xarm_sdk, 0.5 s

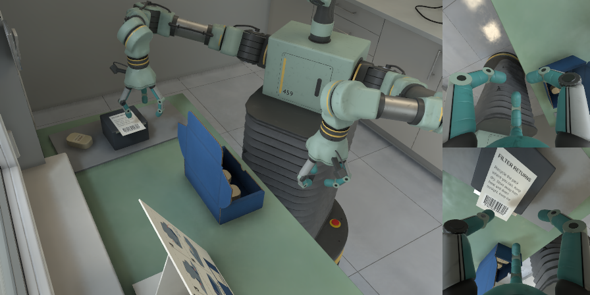R 420 -382 137, -1 2 -100, -93 37 1, 83, tips 0 -50 147, 43 25 146, -43 25 146. L 455 190 169, -1 -7 -100, 92 -39 2, 37, tips 0 27 133, 23 -13 133, -23 -13 132. Base. Camera 1190 352 839, -67 -39 -63, -53 85 4
right.set_servo_cartesian([420.0, -381.6, 137.2, 179.2, 0.6, -111.7])
right.set_gripper_position(499)
right.move_thumb(0.0, -49.8, 146.6)
right.move_index(42.7, 25.1, 146.2)
right.move_middle(-43.1, 24.8, 146.2)
left.set_servo_cartesian([454.7, 190.0, 168.8, 178.9, 3.8, 67.0])
left.set_gripper_position(222)
left.move_thumb(0.0, 26.6, 132.8)
left.move_index(23.3, -13.2, 132.6)
left.move_middle(-22.7, -13.4, 132.5)
base.move(0.0, 0.0, 0.0)

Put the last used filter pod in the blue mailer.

right.set_servo_cartesian([517.8, -512.4, 125.3, 179.8, 0.0, -86.0])
right.set_gripper_position(501)
right.move_thumb(0.0, -49.7, 146.4)
right.move_index(43.7, 25.1, 146.0)
right.move_middle(-43.4, 25.0, 146.2)
left.set_servo_cartesian([454.7, 189.9, 168.8, 178.9, 3.9, 67.0])
left.set_gripper_position(225)
left.move_thumb(0.0, 26.5, 132.9)
left.move_index(23.6, -13.3, 132.7)
left.move_middle(-22.9, -13.7, 132.6)
base.move(0.0, -0.1, 0.0)
